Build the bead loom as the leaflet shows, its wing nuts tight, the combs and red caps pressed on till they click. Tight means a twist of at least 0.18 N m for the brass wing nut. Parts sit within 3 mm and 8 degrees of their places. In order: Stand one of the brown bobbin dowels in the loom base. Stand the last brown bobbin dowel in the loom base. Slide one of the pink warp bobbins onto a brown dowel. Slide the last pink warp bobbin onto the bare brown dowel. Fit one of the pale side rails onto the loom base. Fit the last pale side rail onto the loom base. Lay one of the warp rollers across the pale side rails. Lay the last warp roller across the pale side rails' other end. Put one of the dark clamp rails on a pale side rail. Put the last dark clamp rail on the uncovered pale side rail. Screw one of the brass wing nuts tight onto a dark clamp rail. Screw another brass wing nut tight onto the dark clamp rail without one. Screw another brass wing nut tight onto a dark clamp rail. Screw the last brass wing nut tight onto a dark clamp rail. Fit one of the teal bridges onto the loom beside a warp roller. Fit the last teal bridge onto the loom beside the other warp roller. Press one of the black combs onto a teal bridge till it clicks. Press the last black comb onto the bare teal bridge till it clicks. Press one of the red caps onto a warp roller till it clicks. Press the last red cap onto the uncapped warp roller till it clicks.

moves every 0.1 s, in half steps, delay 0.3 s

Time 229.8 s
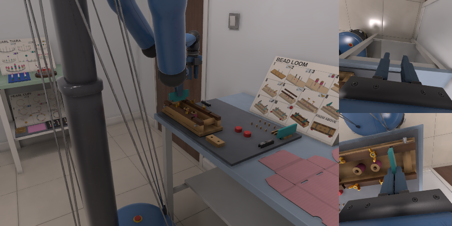C523 R509599543500600500449500586007e502552464 L532599617500600500589500546029e478544557

R499514498
R499516498
R500514500
R500514500
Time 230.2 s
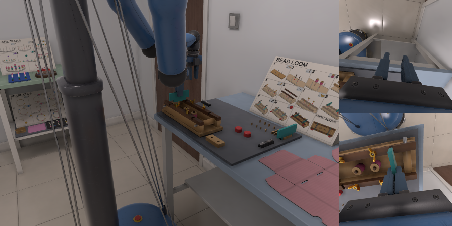C523 R509600543500600500449500586007e502552464 L532599617500600500589500546029e478544557

R500514500
hold
R500502500
hold
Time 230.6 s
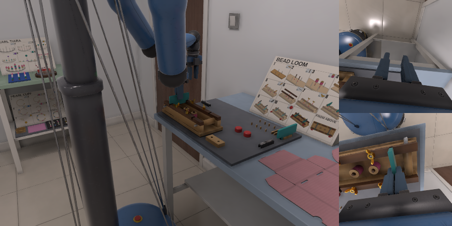C523 R509604543500600500449500586007e502552463 L532599617500600500589500546029e478544557

hold
R499506498
R499512498
R500510500
hold
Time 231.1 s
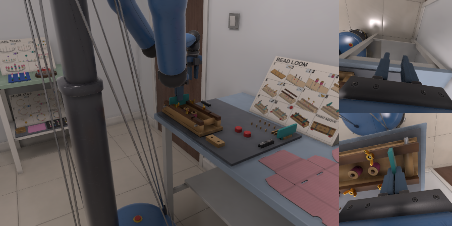C523 R509605543500600500449500586007e502552463 L532599617500600500589500546029e478544557

hold
hold
R500500500500500500517
hold
